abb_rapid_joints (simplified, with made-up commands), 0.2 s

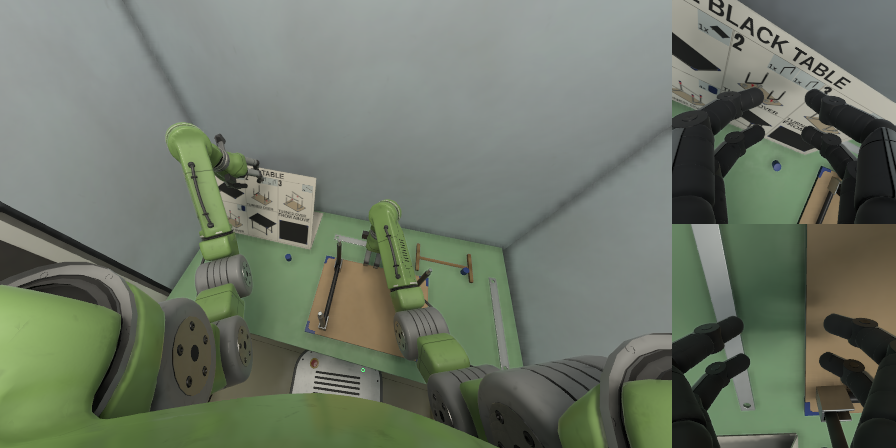R joints -15 2 31 69 44 -126 -112, 504 -85 61, 0 0 -100, -99 15 0, 64, tips 18 -40 141, 18 40 141, -18 39 140, -18 -39 141. L joints 24 9 46 77 67 -134 145, 609 352 305, 49 -9 -87, 29 -92 26, 33, tips 19 25 146, 18 -25 147, -18 -25 146, -18 25 146. Torso joints 796. Base. Camera 111 7 831, 55 7 -83, 12 -99 0
T_ROB_R: MoveAbsJ [-15.0,1.8,30.6,68.7,44.5,-125.8,-111.8], v10, fine, tool0;
T_ROB_R: g_MoveTo 63.5;
T_ROB_R: Set_thumb [18.4,-39.8,140.8];
T_ROB_R: Set_index [18.4,39.7,140.7];
T_ROB_R: Set_middle [-18.4,39.5,140.4];
T_ROB_R: Set_ring [-18.4,-39.5,140.8];
T_ROB_L: MoveAbsJ [24.1,8.9,46.0,76.9,66.7,-133.6,144.6], v10, fine, tool0;
T_ROB_L: g_MoveTo 33.4;
T_ROB_L: Set_thumb [18.5,24.5,146.5];
T_ROB_L: Set_index [18.4,-24.9,147.0];
T_ROB_L: Set_middle [-18.4,-25.3,146.4];
T_ROB_L: Set_ring [-18.4,24.6,146.3];
Set_torso [796.2];
Set_base [0.0,0.0,0.0];

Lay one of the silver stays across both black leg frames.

T_ROB_R: MoveAbsJ [-15.2,1.1,31.1,69.4,44.6,-126.1,-111.4], v80, fine, tool0;
T_ROB_R: g_MoveTo 64.0;
T_ROB_R: Set_thumb [18.4,-39.3,140.6];
T_ROB_R: Set_index [18.4,40.0,140.7];
T_ROB_R: Set_middle [-18.4,39.8,140.4];
T_ROB_R: Set_ring [-18.4,-39.3,140.9];
T_ROB_L: MoveAbsJ [24.4,8.3,46.5,77.4,67.2,-134.0,144.8], v80, fine, tool0;
T_ROB_L: g_MoveTo 33.5;
T_ROB_L: Set_thumb [18.5,24.7,146.5];
T_ROB_L: Set_index [18.4,-24.8,147.1];
T_ROB_L: Set_middle [-18.4,-25.5,146.8];
T_ROB_L: Set_ring [-18.4,23.9,146.0];
Set_base [13.3,-4.5,0.0];
